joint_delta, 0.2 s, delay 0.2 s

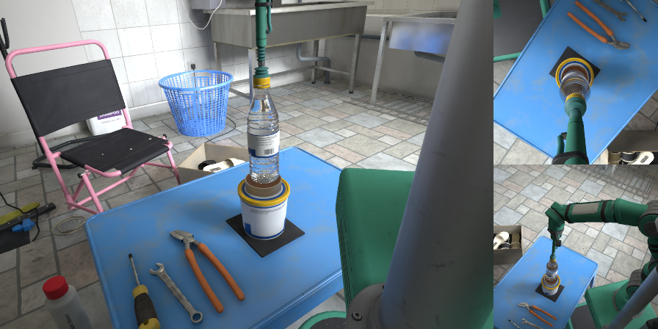R joints -47 -4 25 99 -19 69 28, 363 328 755, 0 0 -100, 0 100 0, 0. Torso joints 306. Camera -199 245 889, 86 18 -49, 18 -98 -4

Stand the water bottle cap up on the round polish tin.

R499500501500500497502500
